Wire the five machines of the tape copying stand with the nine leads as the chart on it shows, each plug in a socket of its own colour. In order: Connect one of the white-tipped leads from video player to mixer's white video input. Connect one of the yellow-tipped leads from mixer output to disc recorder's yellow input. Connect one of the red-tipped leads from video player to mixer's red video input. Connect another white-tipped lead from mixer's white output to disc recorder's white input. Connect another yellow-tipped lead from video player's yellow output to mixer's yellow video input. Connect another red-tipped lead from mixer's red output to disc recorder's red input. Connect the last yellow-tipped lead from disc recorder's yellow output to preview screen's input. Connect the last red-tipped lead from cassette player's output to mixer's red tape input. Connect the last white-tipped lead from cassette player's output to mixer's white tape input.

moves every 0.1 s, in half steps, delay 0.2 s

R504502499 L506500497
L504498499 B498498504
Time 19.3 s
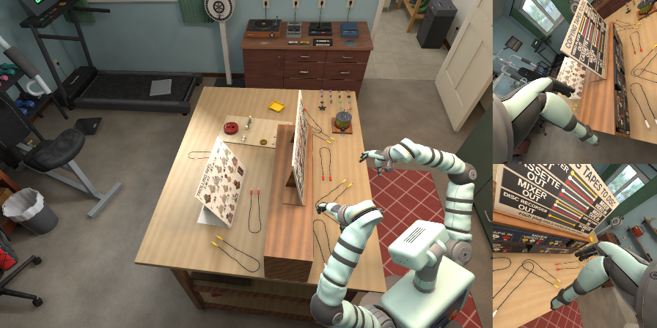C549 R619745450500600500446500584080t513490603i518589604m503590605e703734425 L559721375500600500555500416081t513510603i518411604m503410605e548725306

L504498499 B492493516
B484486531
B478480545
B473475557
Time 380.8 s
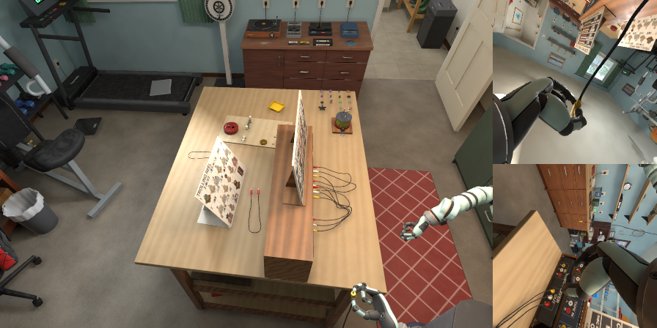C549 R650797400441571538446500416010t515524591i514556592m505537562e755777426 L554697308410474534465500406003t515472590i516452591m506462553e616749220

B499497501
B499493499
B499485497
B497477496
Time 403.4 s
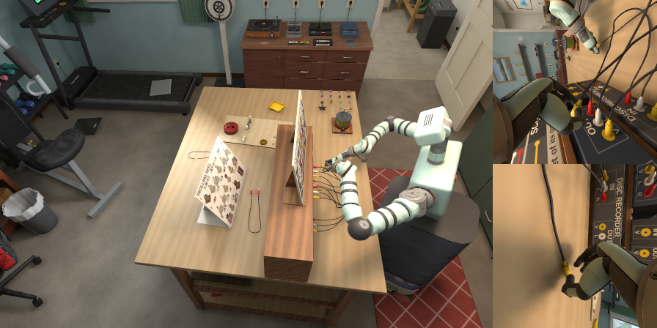C549 R622848551479582553407500462010t515524591i514556592m505537562e712813587 L586798497436571529459500409003t515472591i516452592m506462553e603769392

R504508501
hold
hold
Rt500504500i500495500
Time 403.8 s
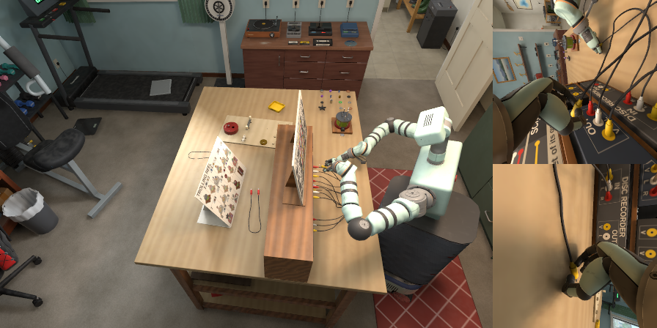C549 R622851551478582553407500462010t514524590i514556592m505536562e712814586 L586798497436571529459500409003t515472591i516452592m506462553e603769392

hold
hold
Rt500502500i500495500
Ri500495500
Rt500502500i500495500
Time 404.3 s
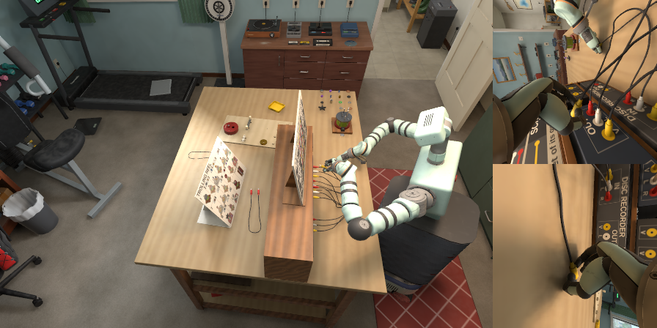C549 R622851551478582553408500462005t514527590i515552592m505536562e712814586 L586798497436571529459500409003t515472591i516452592m506462553e603769392

Rt500499499i500499499
Rt501503497i501496497m500500498
Rt501507496i501492496m500500497
Rt501508496i501492496
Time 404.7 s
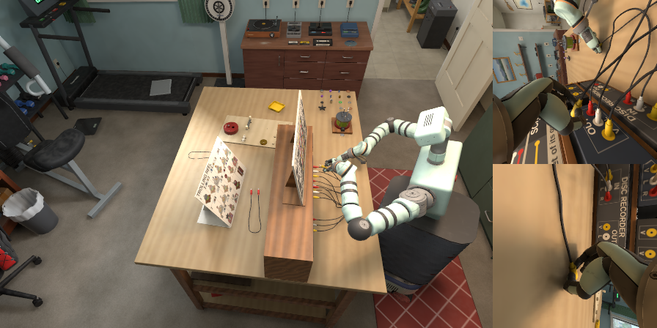C549 R622851551478582553407500462003t514527591i515550592m505536562e712814586 L586798497436571529459500409003t515472591i516452592m506462553e603769392

Rt501509496i502491496m500500497
hold
Rm500500497
hold
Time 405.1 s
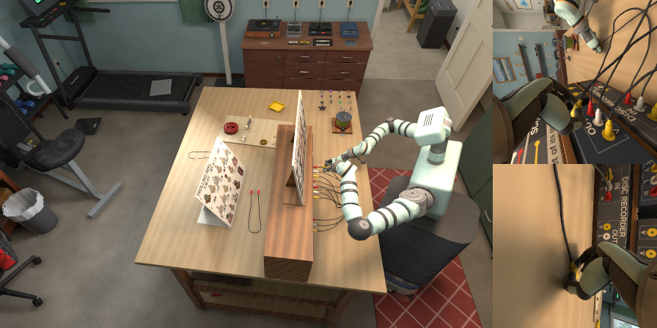C549 R622851551478582553407500462002t515528589i515549591m506537559e712814586 L586798497436571529459500409003t515472591i516452592m506462553e603769392

hold
R504500499m500500498 L517500500500504500500
R504494499 L531500497500508500500
R503480500 L545498495500514500500
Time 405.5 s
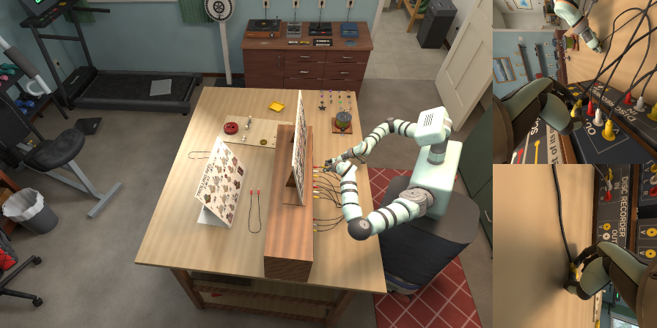C549 R622851551478582553407500462002t515528589i517549591m506537556e712814586 L586798497436571529459500409003t515472591i516452592m506462553e603769392

R504464501t501506498i500494497m500501498 L555498493500518500500
R506450503500498500500t501503499i499496499 L551498495499516501500t500494497
R506438503501496501500 L541500496499512501500t501493497i501506497
R514432506501492501500 L525502500499508499500t500494497i500505497
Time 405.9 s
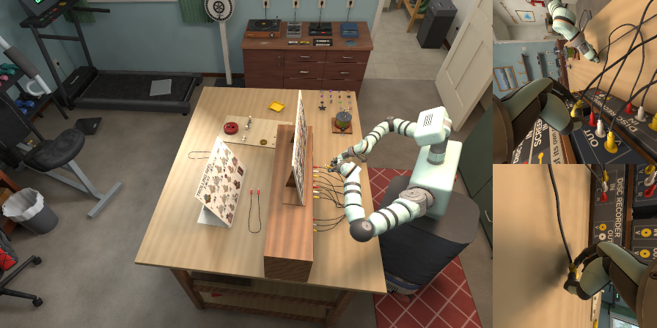C549 R622847551478582553408500462002t515528590i517548591m506537554e712812587 L594797496439571535450501413003t515472591i516452592m506462553e604767389

R523428512504486501500 Lt500495498i500504498
R532428516506478503500t501505498i501495497
R539430520507470504500t500506498
R542430523507468504500t500507497i501494496
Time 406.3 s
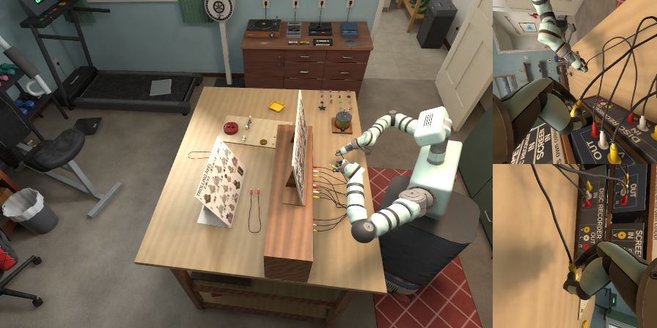C549 R625831552474581553410500456003t515528590i515548592m506538553e713803591 L599797495441571539445500416003t515472591i515452592m506462553e605767388

R545430523507466504500t501508497i502493496
R545430523507466507500t501509496i502492495
R544432524506466509500
R541438524504468507500t501510496i501490495
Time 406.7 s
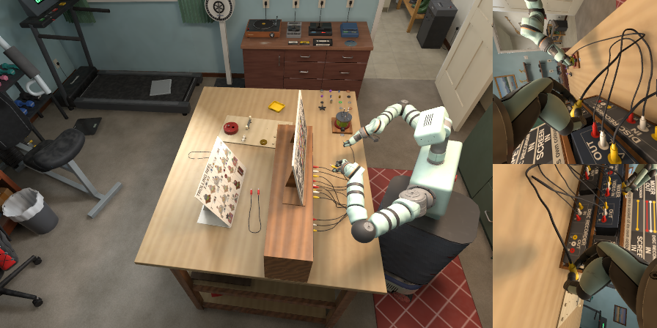C549 R633815556459577549424501435002t515528590i516548591m506538553e727789597 L599797495441571539445500417003t515472591i515452592m506462553e605767388

R537446523503474506500
R528462517501482504500
R518478513501488504500
R511490509t501508496i500492495
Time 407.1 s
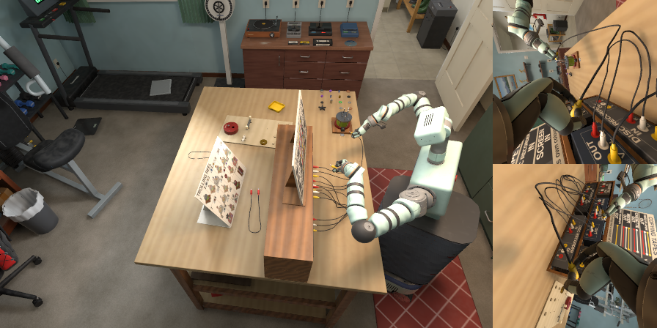C549 R641801560444572541441500419002t515529590i517548592m506538553e745775598 L599797495441571539445500416003t515472591i515452592m506462553e605767388

Rt501505498i500495497
Rt501504498i500496498
L507500501
hold
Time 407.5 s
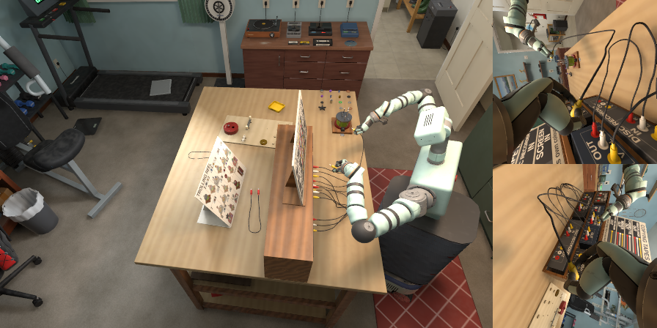C549 R642797561441571539446500416002t515528590i515548592m506538553e749772597 L599797495441571539445500416003t515472591i515452592m506462553e605767388

hold
R507502504 L507502504
L510502504
R507502504 L508500503
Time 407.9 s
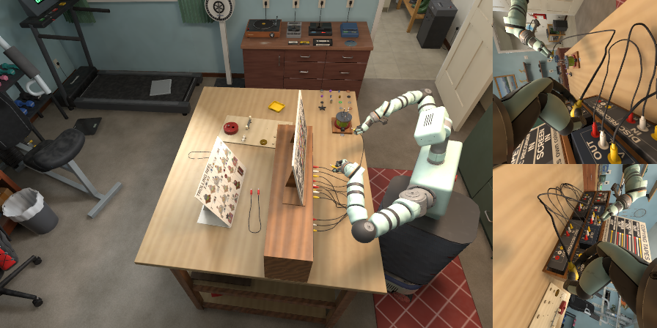C549 R642797561441571539445500416002t515528590i515548592m506538553e749772597 L599797495441571539445500416003t515472591i515452592m506462553e605767388

hold
hold
hold
R499506499497496500500 L507502513499496499500
R489512491493494499500 L508502526496492496500
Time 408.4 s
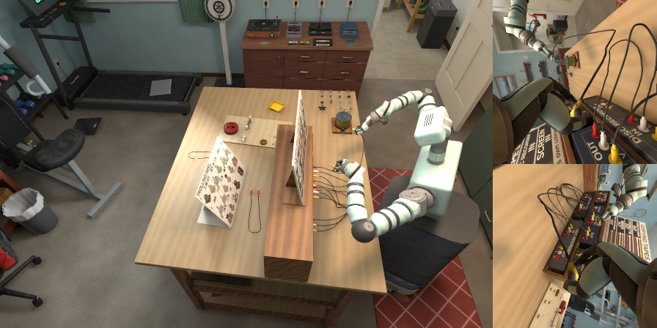C549 R642798561441571539445500416002t515528590i515548592m506538553e749772597 L599797495441571539445500416003t515472591i515452592m506462553e605767388

R473520484490490498500 L509504544494488491500
R461526474484484498500 L509504561493484487500
R449532466480478497500i501495497 L512506575492478483500t501495497i501505497
R442536458479476496500t500506498i501494497 L515504584490474482500t501494497i501506497
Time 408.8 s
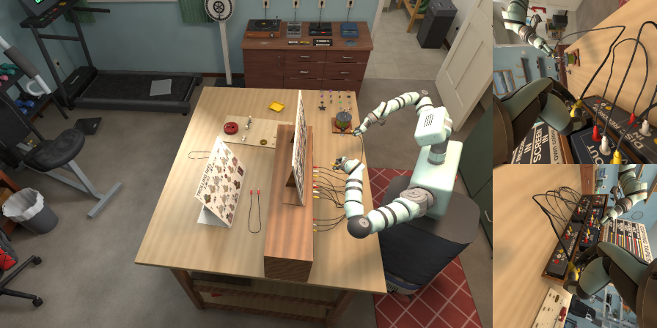C549 R639800558440573532450497414002t515528590i515548592m506538553e744776598 L600797500442574534450500413003t515472591i515452592m506462553e601768396

R442536456480474494500t500507497i501493496 L515504586492474480500t501493496i502507496
R442536456480474494500t501508497i502492496 L513504582495474480500t501492496i502508496
R440536456479474493500t501509496i502491495 L508510574496476482500t501491495i502509495
R440538456479474493500t501510495i502490494 L501520566496482484500t501490495i501510494
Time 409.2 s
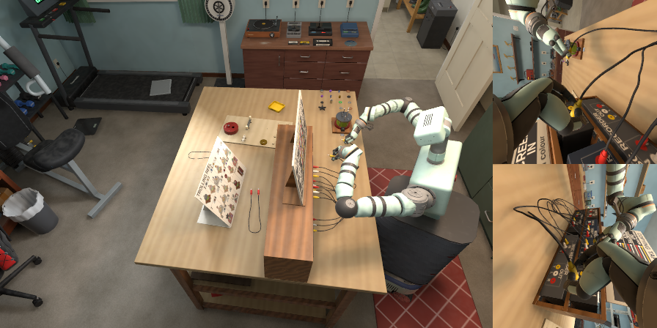C549 R625808549440579510466485407002t515528590i515548592m506538553e727788597 L601799517449584518467500406003t515472590i516452592m506462553e596768420

R444542457483476494500 L487532549497486489500
R449548460486482494500 L478540532501490493500
R457556464492488497500 L472538517
R462564470496494499500 L466530508500500500500
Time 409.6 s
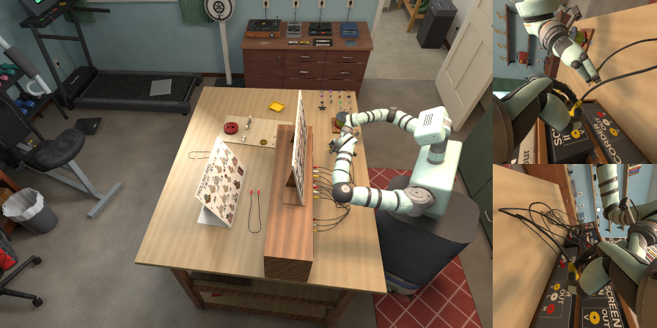C549 R611816538446583486483473405002t515528590i516548592m506538553e708799590 L600803531457590507481499402002t515472590i517452592m506462553e596769436

R466566474e440528450 L467520507t502491496i500509495
R468564478 L473512507t502490495i500510494
R469552486 L482506504
R469540491 L489504503
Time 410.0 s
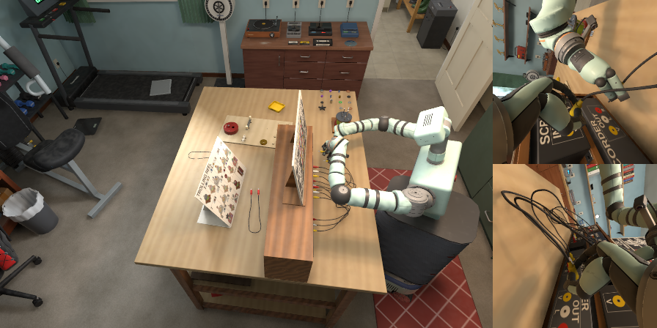C549 R601830531449583478489468406002t515528590i515548592m506538553e697808582 L592810534459591506483499401002t515472590i517452592m506462553e596774437

R469526497 L496502501t501492496i501508495
R469512500 Lt501495498i501505497
R472506503501500501500 Lt501496499i501504498
R477504503 L506500500
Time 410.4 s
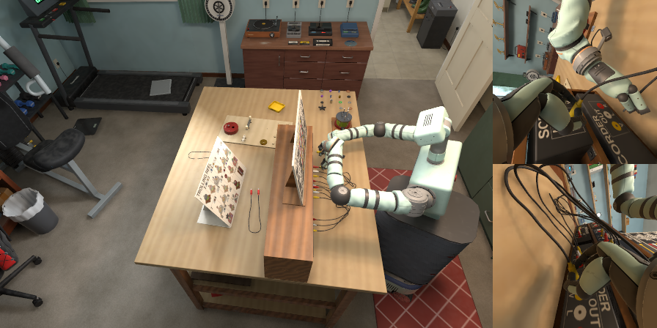C549 R593839528449583478488468406002t515528590i515548592m506538553e690812575 L588811535459591507483499401002t515472590i515452592m506462553e596775437

R487502501
R494500503t501509496i502491496 Lt500495498
R501500501t500506497i501494497
Rt500505498i500495498
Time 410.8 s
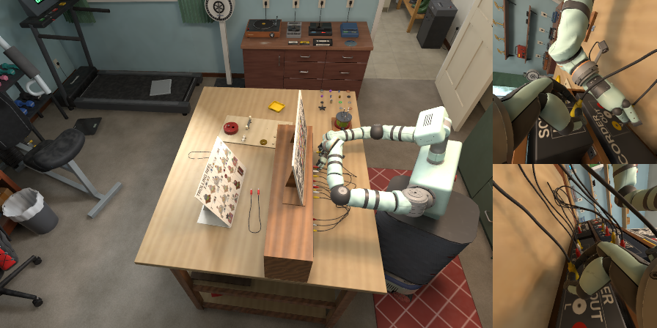C549 R587840528449583478489469406002t515528590i515548592m506538553e685811570 L588811535459591507483500401003t516472591i516452592m506462553e596775437

R506500500
hold
Ri501495497
hold
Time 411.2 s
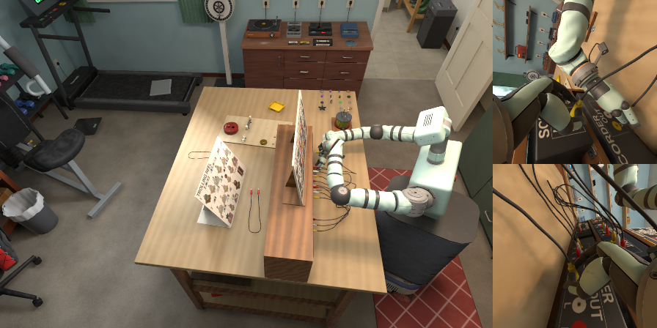C549 R586840528449583479489469406002t514528590i515548592m506538553e685811570 L588811535459591507483500401003t515472591i516452592m506462553e596775437

hold
hold
hold
R503498500
hold
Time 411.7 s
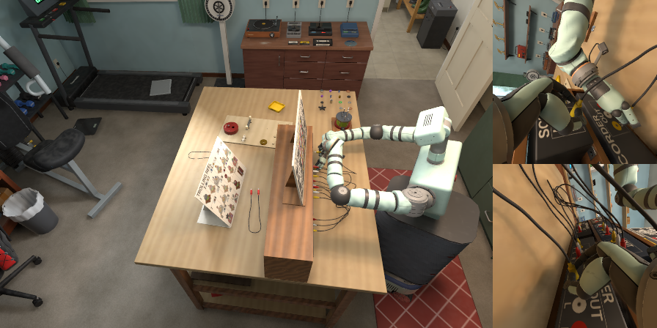C549 R586840528449583479489469406002t514528590i515548592m506538553e685811570 L588811535459591507483500401003t515472591i516452592m506462553e596775437

hold
hold
R503498500500502497500 L500500500500500494500
R500496500500504494500 L497500500500500489500
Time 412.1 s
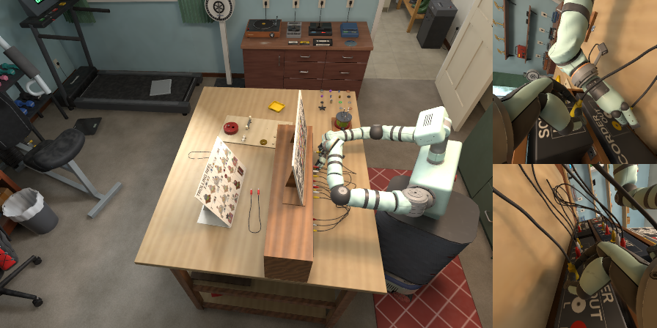C549 R586840528449583479489469406002t514528590i515548592m506538553e684810569 L588811535459591507483500401003t515472591i516452592m506462553e596775437

R497498500 L497500500499500490500
R497498500 L496500501
R500498500 L496500501
R499500501 L497500503
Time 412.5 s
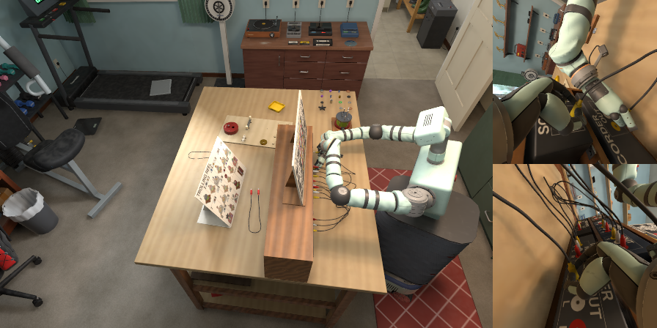C549 R585840528451585479486469406002t514528590i515548592m506538553e683809569 L587811535464593506483500402003t515472591i516452592m506462553e596775437

R499500501 L497500503
R499498501 L496500501
hold
Li501505497
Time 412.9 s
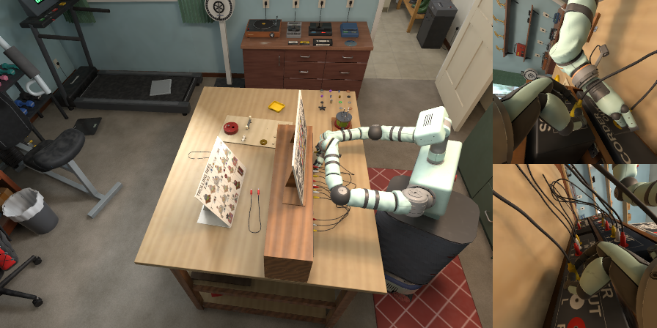C549 R583840529451585479486469406002t514528590i515548592m506538553e681809567 L585811535464593506483500402003t515472591i516452592m506462553e596776438

hold
hold
Lt500494497i501506497
Lt500493496i501507496
Lt500492496i501508496
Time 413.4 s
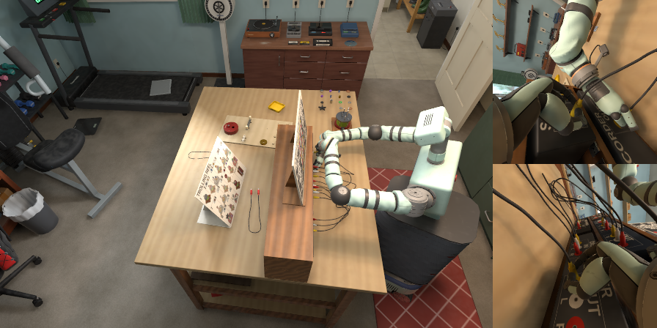C549 R583840529451584479486469406002t515528590i515548592m506538553e681808567 L584811535464593506483500402003t516472590i516452592m506462553e596776438

Lt500491496i501509495
Lt501490495
hold
R503498500t502508497i502492496 L500502500t501484491i503515490
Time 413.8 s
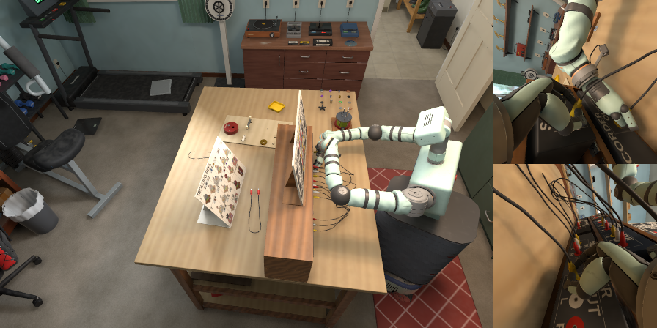C549 R583840529451584479486469406002t515528590i515548592m506538553e681808567 L584811535464593506483500402003t515472590i515452592m506462553e596776438

R500498500t502510495i502490494 L497502500t502480488i504518487
R499500501t502511495i502489494 L494502500i504519486
R497502503t501513493i502487492 L493502501t502479487i504519486
R496504504t501515492i503485490 L492502500
